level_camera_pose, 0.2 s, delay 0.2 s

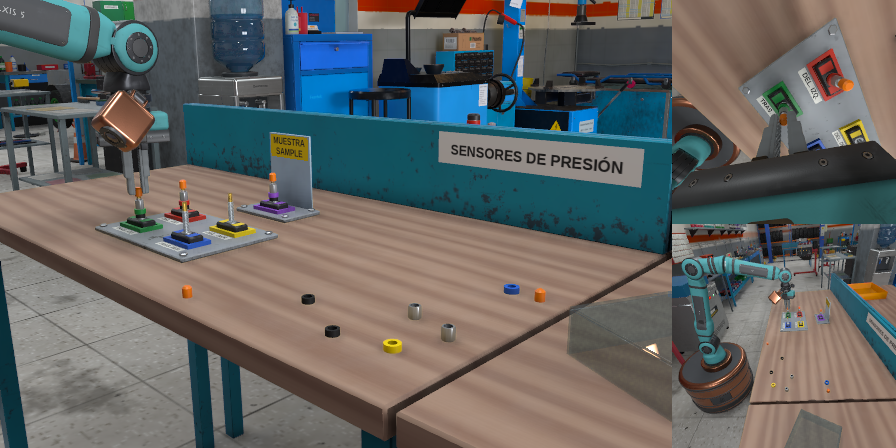R -335 219 1130, 0 100 0, 91 0 41, 11. Camera 296, -1 25 97, 100 2 0
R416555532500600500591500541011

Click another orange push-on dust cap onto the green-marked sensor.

R416555532500600500591500541028
